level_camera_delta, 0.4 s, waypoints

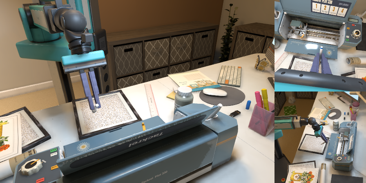R -148 332 517, 20 89 -41, -90 0 -44, 9. Camera 473, -2 49 87, 100 3 0

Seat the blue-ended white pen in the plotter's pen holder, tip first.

R588464475454501478491
